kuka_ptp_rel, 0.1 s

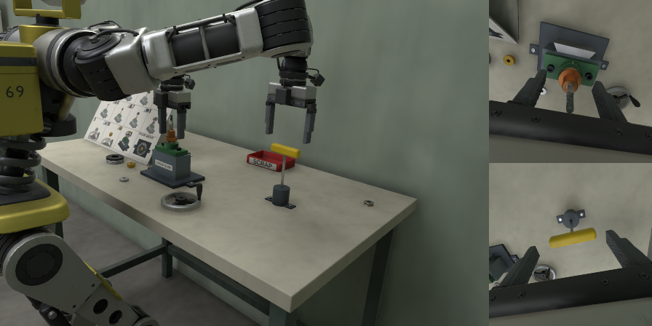R joints 120 56 -121 94 -73 84 -147, 465 -319 187, 0 0 -100, 0 -100 0, 104. L joints 100 18 -98 108 97 -82 89, 361 10 140, 0 0 -100, 0 -100 0, 72. Torso joints 363. Base. Camera -297 -838 388, 72 62 -30, 66 -74 6

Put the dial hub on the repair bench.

L: GRIP(31.6)
